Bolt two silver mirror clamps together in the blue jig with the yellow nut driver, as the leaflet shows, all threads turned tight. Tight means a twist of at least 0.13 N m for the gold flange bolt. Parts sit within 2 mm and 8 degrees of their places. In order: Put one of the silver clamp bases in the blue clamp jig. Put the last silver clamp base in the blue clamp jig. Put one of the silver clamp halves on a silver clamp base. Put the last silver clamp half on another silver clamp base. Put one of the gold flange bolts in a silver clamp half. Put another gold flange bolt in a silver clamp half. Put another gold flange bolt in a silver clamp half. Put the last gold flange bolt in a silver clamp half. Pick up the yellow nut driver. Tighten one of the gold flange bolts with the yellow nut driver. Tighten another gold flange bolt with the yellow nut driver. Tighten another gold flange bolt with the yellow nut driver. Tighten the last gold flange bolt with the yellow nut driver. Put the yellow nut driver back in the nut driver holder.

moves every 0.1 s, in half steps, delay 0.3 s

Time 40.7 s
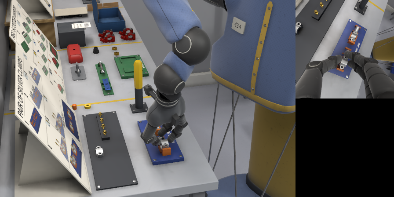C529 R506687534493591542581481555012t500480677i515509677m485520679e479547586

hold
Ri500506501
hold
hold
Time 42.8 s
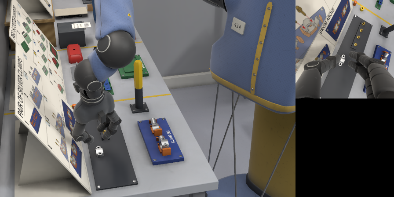C529 R460684531495591542583480553022t500477677i515521678m485521678e473547592

hold
hold
hold
hold
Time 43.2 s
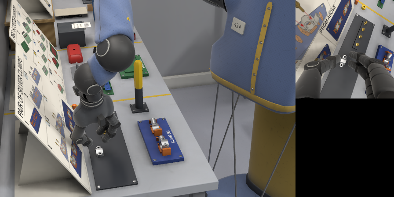C529 R460685531494591542583481553022t500477677i515521678m485521678e472548592

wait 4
R504502499
R504506499
R504514499
R503520500
R506524501502500499500
R506522501
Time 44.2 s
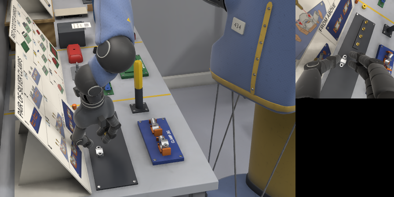C529 R460687531494591542583481553022t500477677i515521678m485521678e472549591

R506516501
R503510500
hold
hold
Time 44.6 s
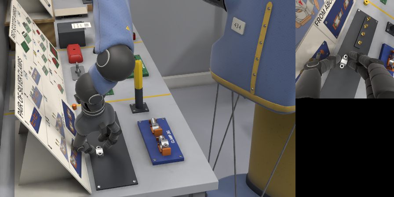C529 R460692531495590543583480553022t500477677i515521678m485521678e471552590

Rt500504500i500495500m500496500
hold
Ri500495500m500496500
Rt500500501i500495500m500496500
Rt500498501i500495500m500501500
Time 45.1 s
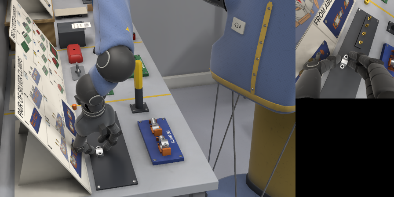C529 R460692531494590542583481553018t500479676i515519678m485520678e470553590

Ri500495500m500501500
Ri500495500
Ri500495500
Rt500500501i500499499m500499499
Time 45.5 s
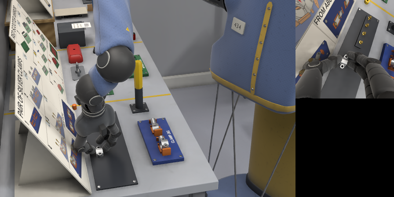C529 R460692531494590542583481553013t500481676i515514678m485519678e470553590

Rt500503499i500498499m500496499
Rt500505499i500498499m500495499
R504502502i500498499
hold
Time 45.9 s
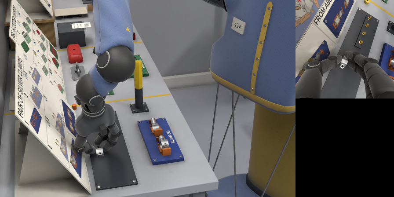C529 R460692531494590542583481553011t500481676i515509678m485519678e470553590

Ri500499499m500495498
Ri500499500
hold
hold
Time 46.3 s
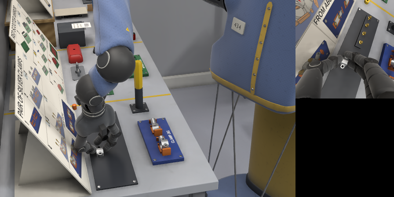C529 R460692531494590542583480553008t500483676i515507677m485519678e470553590

R503492500
R503482500
R504464502m500495499
R507450503t500501499i500501500m500496499
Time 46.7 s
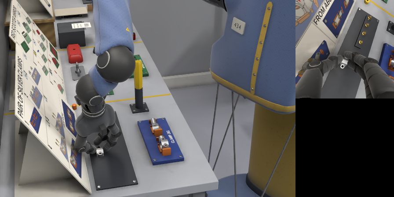C529 R460692531494590542583480553007t500483676i515507677m485519678e470553590

R521450512
R539462523e507470520
R563478539500498500500m500497499e500472524
R584492551502496499500e491480529
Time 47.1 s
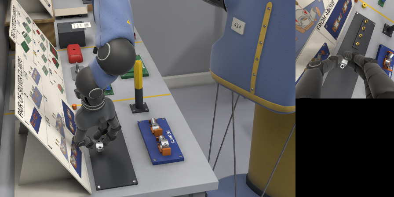C529 R461686532494590542582480553008t500483676i515507677m485519678e472549592

R597498558e487486529
R599498562502498499500e487488529
R601498561502498499500t500503499e488492524
R595500560502498499500m500496499e488496518
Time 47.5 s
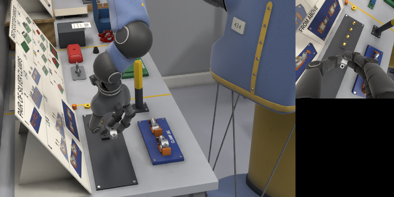C529 R473681540493591542582481555009t500482676i515507677m485518678e471542598

R578504547502498499500t500504499i500499500
R557508535m500495499
R533512518
R515514507
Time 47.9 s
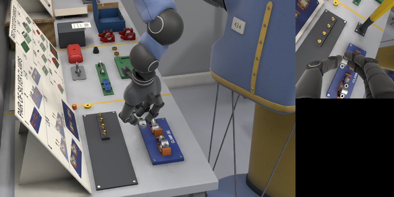C529 R493681553492591542580481556008t500482676i515508677m485518678e469539604

R506512501t500502499m500495498
R504508499t500501500i500501500m500496498
hold
R503498500
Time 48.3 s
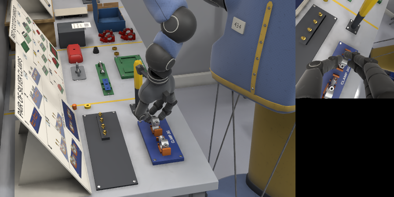C529 R500684558492590542580481557007t500483676i515507677m485518679e468541604

Rm500497499
hold
hold
hold
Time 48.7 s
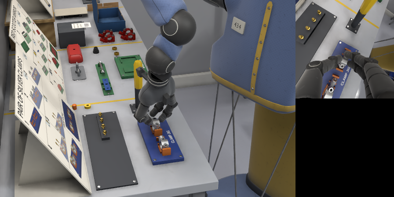C529 R500685558492590542580480557009t500482676i515507677m485518678e467541603

hold
R503498498500498500500
R505498496500496500500
R505498496
R503500498500498500500
R502502496
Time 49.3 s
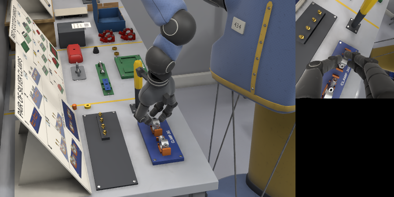C529 R500685558492590542579480558009t500481677i515508677m485518678e468541603

R503504498
R503504498
R502504499
hold
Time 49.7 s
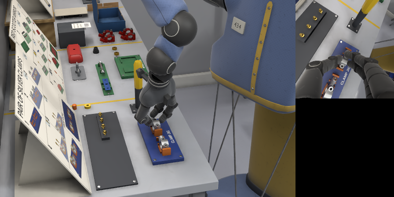C529 R501686557492590542579480558009t500481677i515508677m485518678e468542602

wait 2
Rm500498499
Rt500501500m500499500
Rt500498500i500502500m500501500
Rt500497500i500503500m500503500
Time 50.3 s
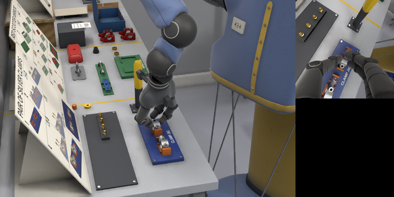C529 R500686557492590542579480558009t500482676i515508677m485518678e468542602

Rt500495500i500505500m500504500
Rm500504500
R504498499t500499500i500509501m500501500
Ri500508501m500499500
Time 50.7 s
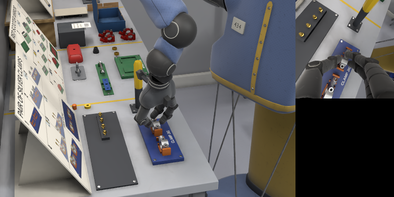C529 R500686557492590542579480558014t500479677i515510677m485521678e468542602

Ri500507501
hold
Ri500502500
hold
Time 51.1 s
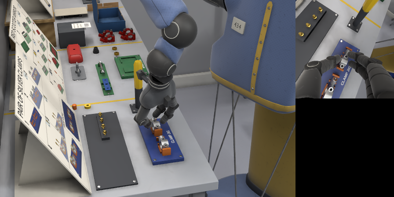C529 R501686557492590542579480558020t500478677i515519678m485522678e468542602

Ri500501500
R503490500
R503476500
R500468500497502502500
R497472500493506500500e494482529
R491480501487512499500e476492545
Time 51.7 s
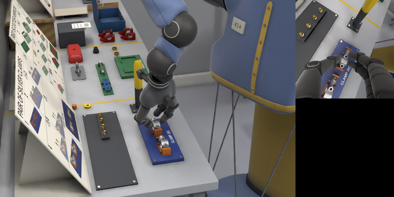C529 R501684557492590542579480558021t500478677i515521678m485521678e468541603

R486486501481520501500
R482490498477524502500
R483492500474526502500
R483492500474526502500
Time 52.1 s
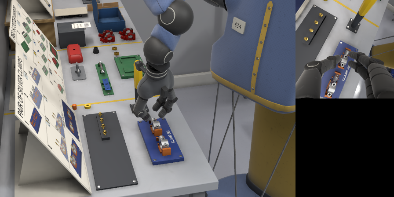C529 R499680557494593536582485554021t500478677i515521678m485521678e466538609

R483492500474526502500
R483492500476524500500
R483492500476524500500
R486494501480520502500e471512563
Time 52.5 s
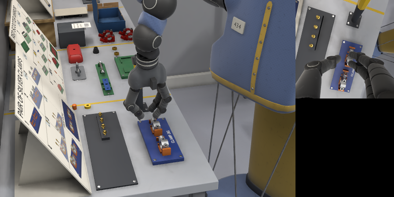C529 R494679556498599516593496537021t500478677i515521678m485521678e452541629

R492494499486514501500e484508543
R499496498493508500500
hold
R502498499
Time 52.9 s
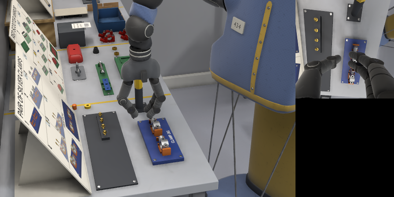C529 R491678556499600502597501524021t500478677i515521678m485521678e447543642

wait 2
Rt500496501i500504501m500503501
Rt500480506i500520505m500520505
Rt500459507i500542506m500544506
Rt500442501i500560500m500555501
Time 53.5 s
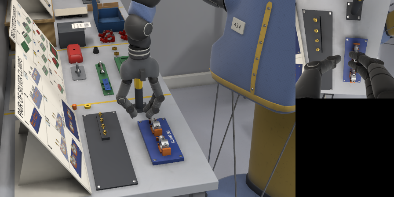C529 R490678556499600501597501522021t500478677i515521678m485521678e446544643

Rt500450495m500550495
Rt500470494i500532494m500532494
Rt500484495i500514496m500516496
hold
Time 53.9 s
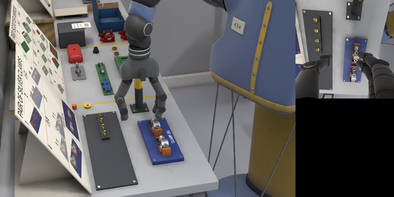C529 R490678556499600501597501522116t500430683i515569684m485567684e446544643

Rm500501499
Rt500509499i500493499m500492499
R499498498t500514500i500489500m500488500
R494498499i500489500m500489500
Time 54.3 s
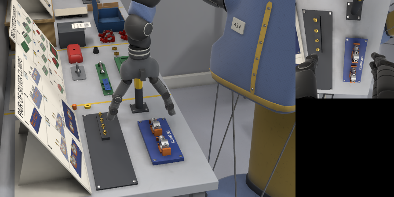C529 R490678556499600501597501522152t500407677i515590679m485590679e446544643

R490498497t500509499i500489499m500489499
R488500497t500507500i500489500m500490500
R486500498t500507500i500489500m500489500
R486500498t500506500i500488500m500488500
